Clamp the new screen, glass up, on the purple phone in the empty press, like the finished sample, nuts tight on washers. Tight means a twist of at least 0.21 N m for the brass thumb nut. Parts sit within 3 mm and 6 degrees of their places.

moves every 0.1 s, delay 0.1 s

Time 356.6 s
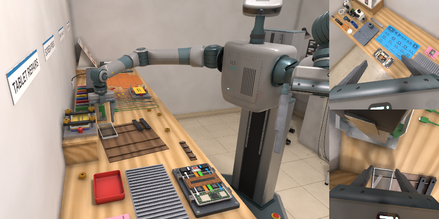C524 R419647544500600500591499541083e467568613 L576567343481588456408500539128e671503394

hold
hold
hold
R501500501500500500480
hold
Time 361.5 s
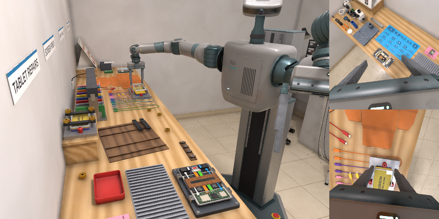C524 R445640703500600500595500530075e524561674 L576567343481588456408500539128e671503394

hold
hold
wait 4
R501497499
hold
hold
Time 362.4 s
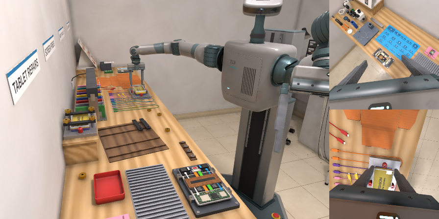C524 R445641703500600500595500530075e524562674 L576567343481588456408500539128e671503394

R502498499
hold
hold
hold
R501499500
R501502500499500500500
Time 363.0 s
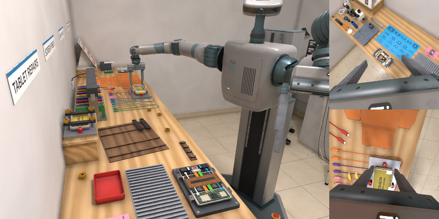C524 R445641703500600500595500530075e525562674 L576567343481588456408500539128e671503394

R501504500
R501505500
R501505500
R502505499
R502504499
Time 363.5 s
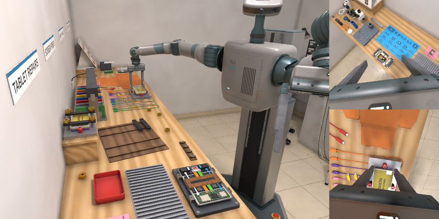C524 R445643703500600500595500530075e524563674 L576567343481588456408500539128e671503394

hold
hold
hold
R501498500
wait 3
R501499500500500500510
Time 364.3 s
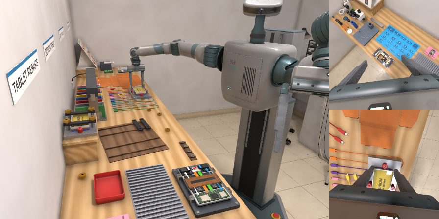C524 R445644703500600500595500530075e524563674 L576567343481588456408500539128e671503394

R501499500500500500505
hold
hold
hold
R501494500
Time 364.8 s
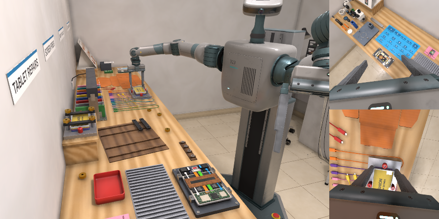C524 R445644703500600499595500530080e523563674 L576567343481588456408500539128e671503394

R501487500
R502473499
R502459497
R504452484
R507452468500499500460e519493508
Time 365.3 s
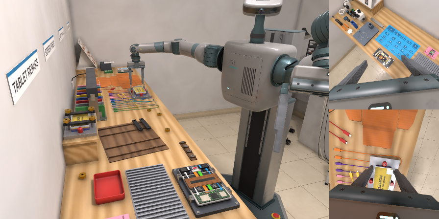C524 R445638703500600499595500530080e525561674 L576567343481588456408500539128e671503394

R510463450500499500460e524497509
R513475438500499500462e525500509
R514487431500498500500e521501507
R515494428e517501505
R516498426e512500504
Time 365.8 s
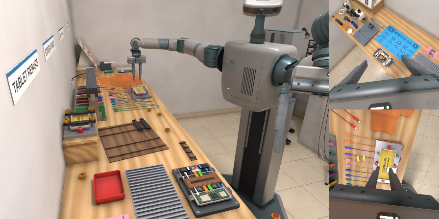C524 R449624682500600500595500532034e533560678 L576567343481588456408500539128e671503394

R516499425499498500500e506500502
R516499425e501501500
R515499425499498499500e495500499
R515500425e489501496
R515500425499498499500e484501495
